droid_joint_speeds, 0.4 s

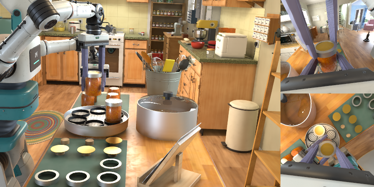R joints 137 23 -110 94 132 -89 111, 406 -85 261, 0 0 -100, -74 -67 0, 73. L joints 95 39 -98 113 -41 20 -51, 406 -105 200, 0 -94 -34, -100 0 0, 71. Torso joints 388. Camera 496 -1515 561, 8 96 -26, 100 -7 5

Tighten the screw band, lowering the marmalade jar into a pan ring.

[0.26, -0.11, -0.36, 0.01, 0.26, 0.20, 1.58, 0.50, 0.00, 0.00, 0.00, 0.00, 0.00, 0.00, 0.00, 0.52, 0.000]
